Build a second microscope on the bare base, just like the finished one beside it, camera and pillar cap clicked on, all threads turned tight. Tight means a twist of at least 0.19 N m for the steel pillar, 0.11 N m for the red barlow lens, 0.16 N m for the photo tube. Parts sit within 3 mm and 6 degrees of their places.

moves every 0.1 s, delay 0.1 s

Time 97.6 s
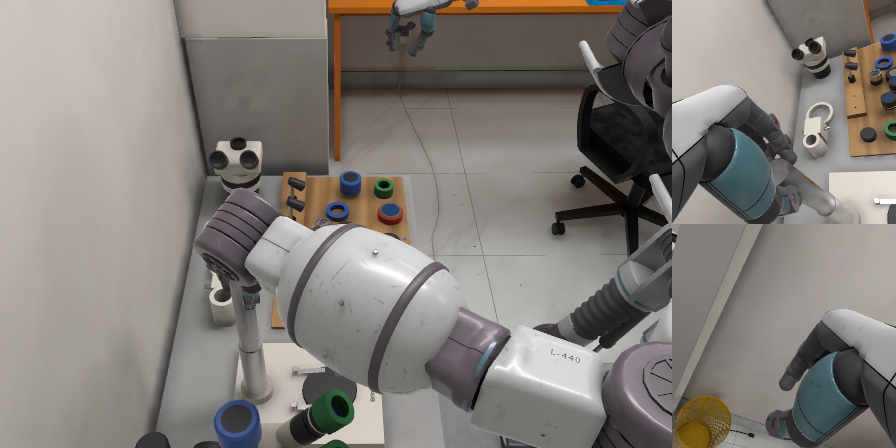C544 R547713622483599503403483516015t522533654i523583655m509555593e694665633 L471687409499600500546500411026t523467653i534421654m508422655e575633324

L500500501t500499500i500499500m500498500
Lt500499500i500498500m500498500
Lt500503499i500495500m500495500
Lt499505499i500494500m500493500
Lt499505500i500495501
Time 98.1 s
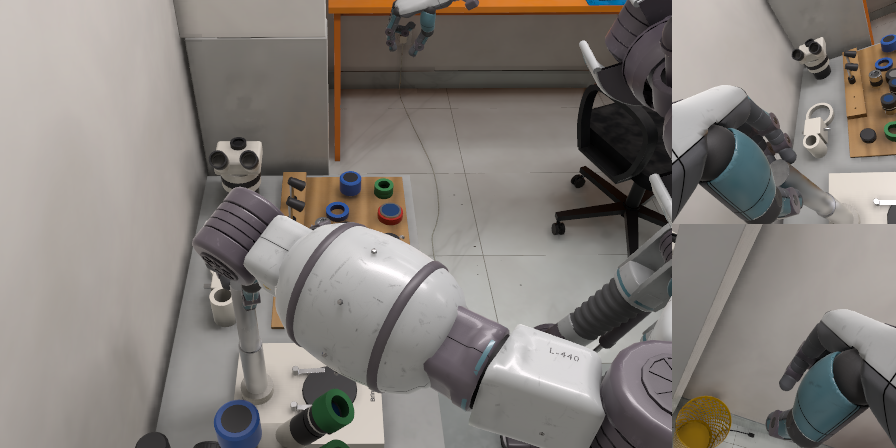C544 R547713622483599503403483516015t522533654i523583655m509555593e694665633 L471687409500600500546500411031t522470653i534418654m508418654e574633324

Lt499502501i500497501m501496500
L500500500500494500500t500499501
L500500500500485500500t500498500i500499500
L500500500500476500500
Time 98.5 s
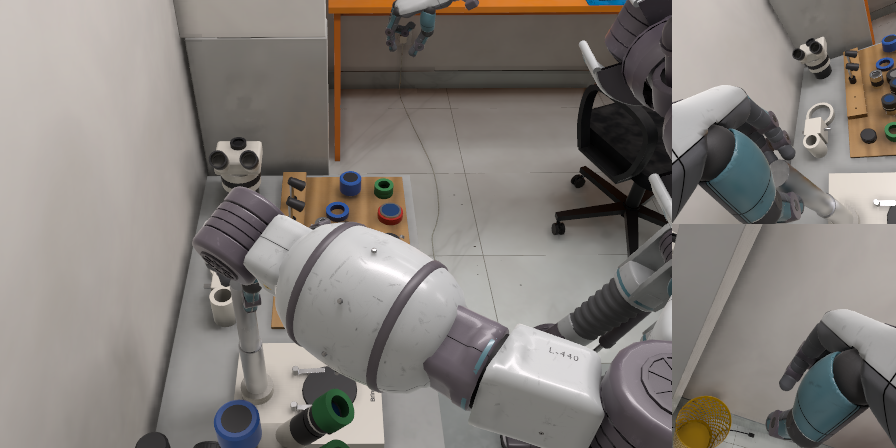C544 R546713622483599503403483516015t522533654i523583655m509555593e694665633 L470687409500600500551500414039t522472653i534414655m509413655e576632323

L501500500500470500500
L501500500500467500500e511482496
L501499500500465500500
L500499501499465501500
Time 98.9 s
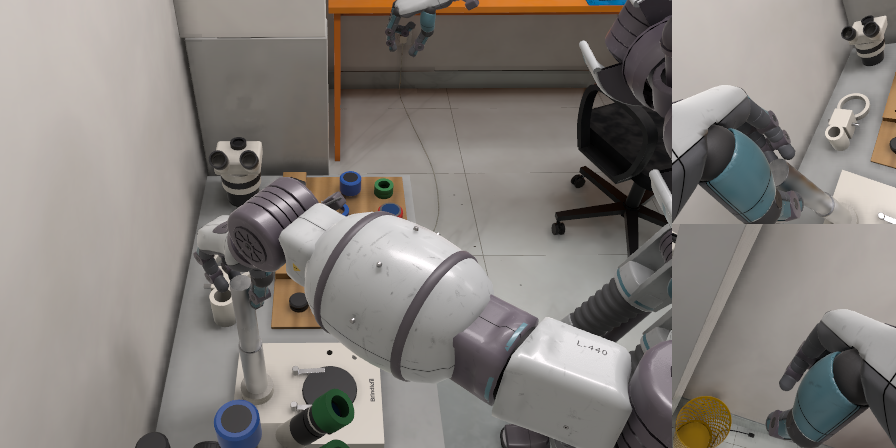C544 R547713622483599503403483516015t522533654i523583655m509555593e694665633 L471687409501600500583500444038t522471653i534413655m509413655e580626322

L500500501499464501500e496491504
L500500501499463500500
L500501500499461500500
L499499500499458500500
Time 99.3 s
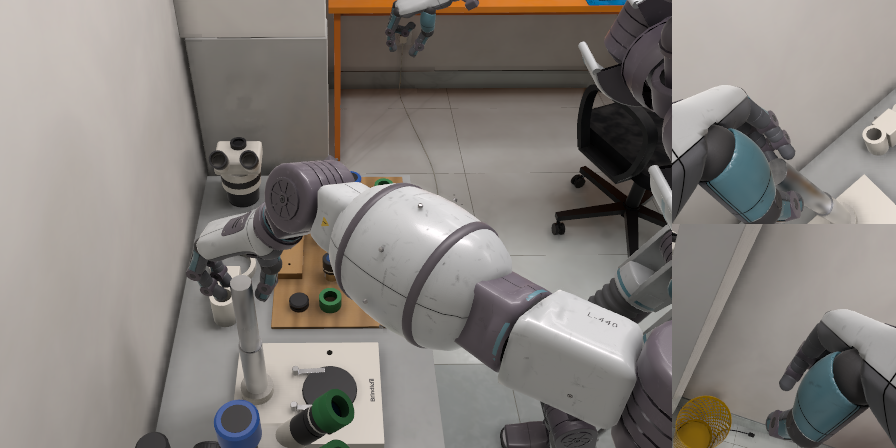C544 R547713622483599503403483516015t522533654i523583655m509555593e694665633 L471687409500600500600500493038t522471653i534413655m509413655e577622325

L500500501499455500500e473484526
L500500501499454500500
L499499501498453500500e466484536
L500502500498453499500e465487539
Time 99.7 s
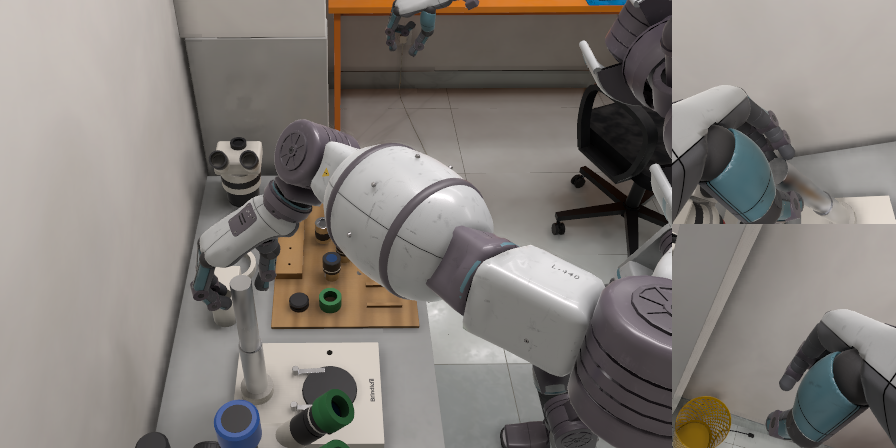C544 R547713622483599503403483516015t522533654i523583655m509555593e694665633 L470687409499600502584500554038t522471653i534413655m509413655e565617336

L500500501498454499500
L500500500499454499500e467495541
L500501501499454498500e471491541
L500500501499454498500e475480545
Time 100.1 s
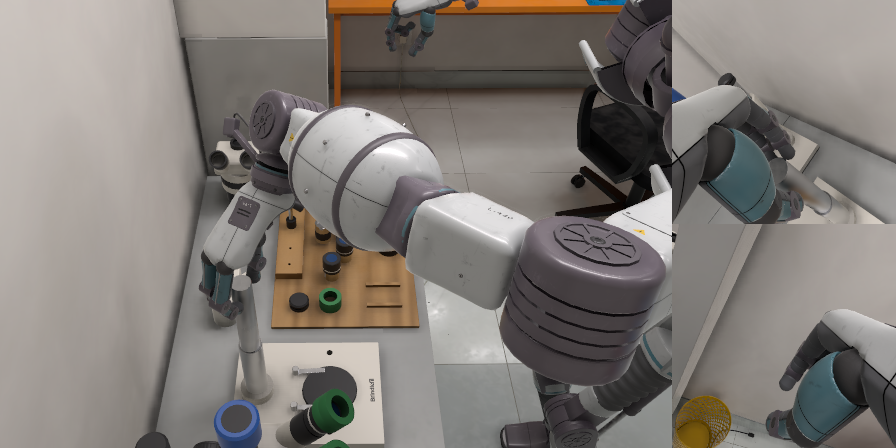C544 R547713622483599503403483516015t522533654i523583655m509555593e694665633 L470687409499600501534499594038t522471653i534413655m509413655e553614351

Re500498500 L500499501499455498500e480473546
L501498500499462499500e484481538
L501500500499473499500
L500499500499485499500
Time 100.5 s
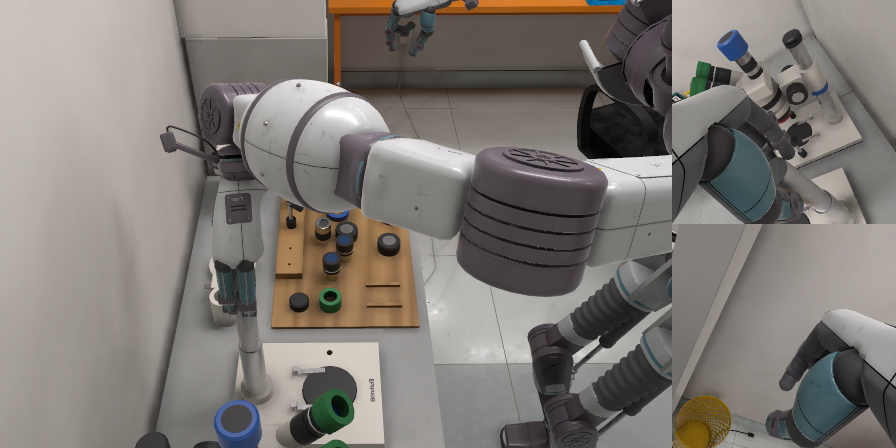C544 R547713622483599503403483516015t522533654i523583655m509555593e694665633 L471687409499600500477499597038t522471653i534413655m509413655e547607365

hold
hold
L501501500
Lt500499500i500502500m500502500
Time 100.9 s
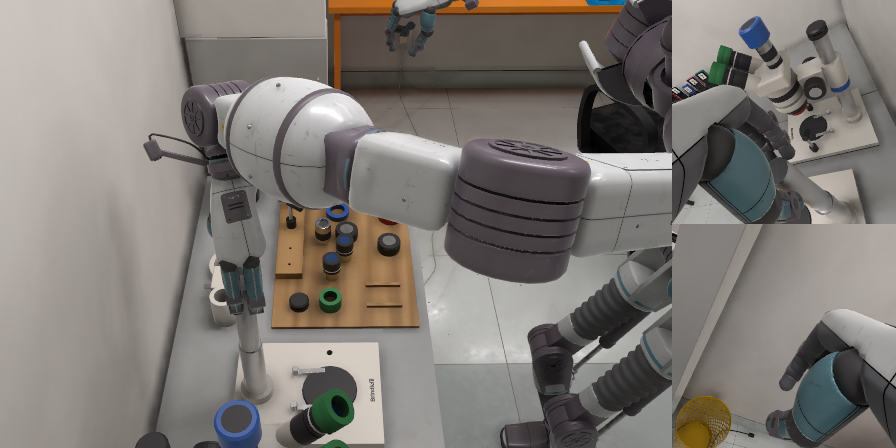C544 R547713621483599503403483516015t522533654i523583655m509555593e694665633 L470687409500600500469500595038t522471653i534413655m509413655e546607366

Lt500496500i500506500m500505500
Lm500505500
Lt499496500i500506500m500505500
Lt499496500i500506500m500505500
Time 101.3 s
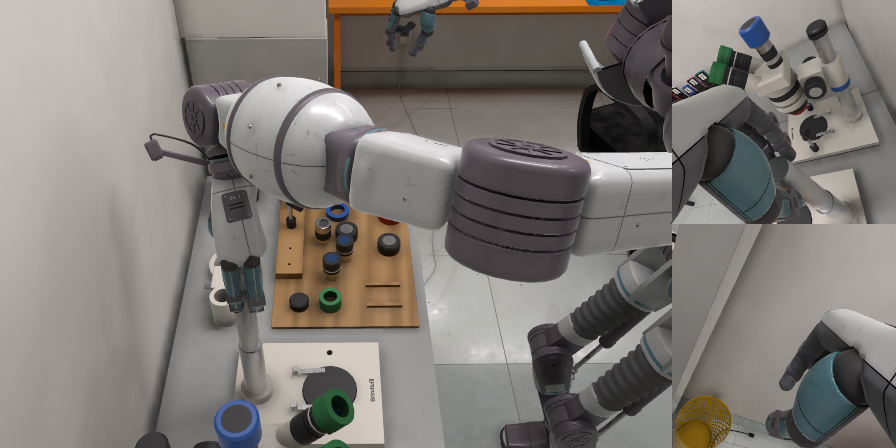C544 R547713622483599503403483516015t522533654i523583655m509555593e694665633 L471687409500600500469500595030t522468653i534418655m509417655e546607366

Li500503500m500505500
Lt500499500i500501499m500501500
Lt501494498i499505498m500503498
Lt501486496i498509497m499506497
Lm499507497
L500499500500501500500t501487497
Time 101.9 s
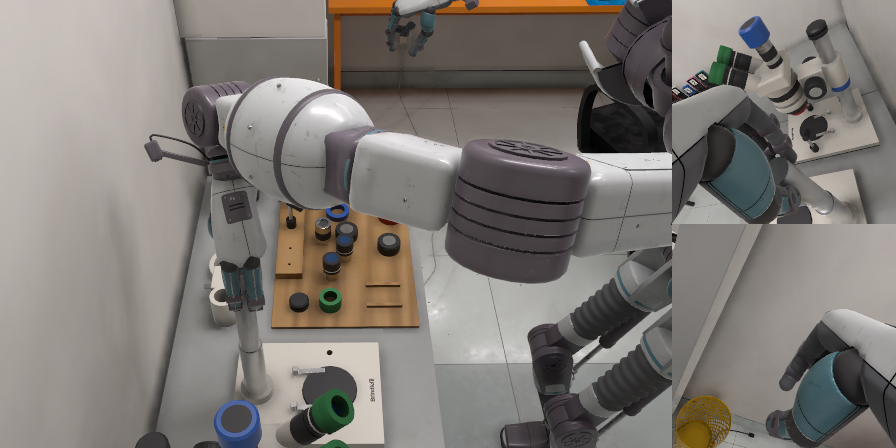C544 R547713622483599503403483516015t522533654i523583655m509555593e694665633 L471687409500600500469500595024t521465652i534421654m509421654e546607366

L500499500500509500500i499509498
L500499500500520500500
L500500500500532500500e514491483
L500500500500540500500
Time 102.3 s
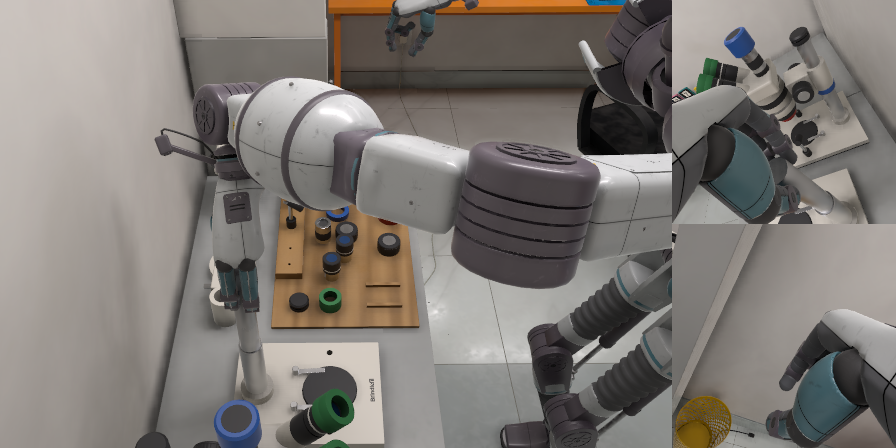C544 R547713622483599503403483516015t522533654i523583655m509555593e694665633 L470687409500600499494501600023t521465653i534422655m508421654e549606362

L501500500501545500500t501486497m500507498e524494468
L500500500501546501500t502484496i498509497m500507497
L500500500501546501500t502482495i498511497m500509497e529501462
L500500500501546501500t502481495
